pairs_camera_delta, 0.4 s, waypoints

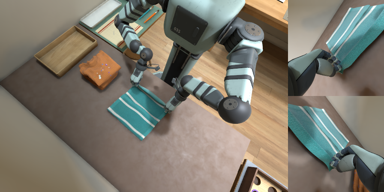R -40 -77 879, -3 37 93, -60 74 -31, 1, tips 14 35 103, 17 49 106, 4 48 105, -11 42 102. L 141 67 835, -5 35 93, 69 -67 29, 1, tips 14 -36 102, 18 -50 105, 4 -49 104, -11 -45 103. Base. Camera 1616, 7 -37 -93

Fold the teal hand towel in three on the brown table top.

R: position x=+0 y=+0 z=-1 rotation rx=-0.3 ry=-0.2 rz=+0.1 grip=-1 thumb thumb_x=+1 thumb_y=+14 thumb_z=-6 index index_x=+0 index_y=-12 index_z=-4 middle middle_x=+0 middle_y=-7 middle_z=-3 ring ring_x=+0 ring_y=+1 ring_z=+0 | L: position x=+0 y=+0 z=+0 grip=-1 thumb thumb_x=+1 thumb_y=-12 thumb_z=-5 index index_x=-1 index_y=+11 index_z=-4 middle middle_x=+0 middle_y=+4 middle_z=-2 ring ring_x=+0 ring_y=+0 ring_z=+0 | base forward=+0 left=+0 turn_left=+0.0
